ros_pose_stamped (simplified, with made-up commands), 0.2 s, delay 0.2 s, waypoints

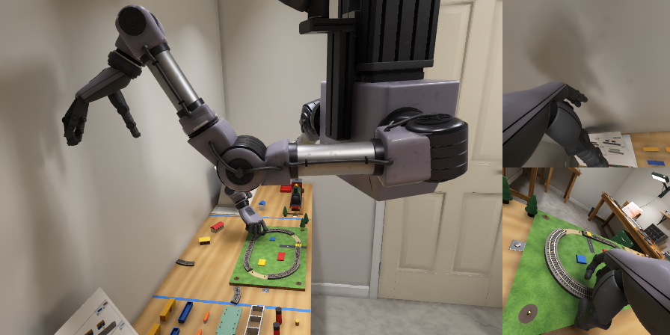R 187 -556 884, 0 0 -100, -53 85 0, 20, tips 15 22 108, 23 71 110, 5 44 72, -11 40 64, -27 39 57. L 623 -33 1484, 0 0 -100, -100 0 0, 96, tips 15 12 123, 26 -105 124, 5 -106 125, -16 -106 122, -40 -102 103. Base. Camera 481 676 1606, -22 -93 -30, -97 24 -5
right_pose: {position: {x: 0.1869, y: -0.5559, z: 0.8841}, orientation: {x: -0.274, y: 0.962, z: -0.001, w: 0.001}}
right_gripper: {position: 0.0205}
right_thumb: {thumb_x: 0.0149, thumb_y: 0.0217, thumb_z: 0.1082}
right_index: {index_x: 0.0231, index_y: 0.0708, index_z: 0.1095}
right_middle: {middle_x: 0.0050, middle_y: 0.0435, middle_z: 0.0716}
right_ring: {ring_x: -0.0113, ring_y: 0.0399, ring_z: 0.0636}
right_little: {little_x: -0.0273, little_y: 0.0386, little_z: 0.0568}
left_pose: {position: {x: 0.6230, y: -0.0327, z: 1.4844}, orientation: {x: -0.707, y: 0.707, z: -0.001, w: 0.000}}
left_gripper: {position: 0.0960}
left_thumb: {thumb_x: 0.0150, thumb_y: 0.0120, thumb_z: 0.1231}
left_index: {index_x: 0.0259, index_y: -0.1054, index_z: 0.1244}
left_middle: {middle_x: 0.0050, middle_y: -0.1062, middle_z: 0.1253}
left_ring: {ring_x: -0.0161, ring_y: -0.1063, ring_z: 0.1217}
left_little: {little_x: -0.0397, little_y: -0.1020, little_z: 0.1032}
base: {forward: 0.0000, left: 0.0000, turn_left: 0.000}

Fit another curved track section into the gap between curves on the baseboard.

right_pose: {position: {x: 0.2411, y: -0.5406, z: 0.9098}, orientation: {x: -0.079, y: 0.997, z: -0.004, w: 0.002}}
right_gripper: {position: 0.0206}
right_thumb: {thumb_x: 0.0149, thumb_y: 0.0219, thumb_z: 0.1082}
right_index: {index_x: 0.0230, index_y: 0.0714, index_z: 0.1095}
right_middle: {middle_x: 0.0050, middle_y: 0.0433, middle_z: 0.0735}
right_ring: {ring_x: -0.0114, ring_y: 0.0399, ring_z: 0.0654}
right_little: {little_x: -0.0275, little_y: 0.0382, little_z: 0.0580}
left_pose: {position: {x: 0.6231, y: -0.0328, z: 1.4841}, orientation: {x: -0.707, y: 0.707, z: -0.001, w: 0.001}}
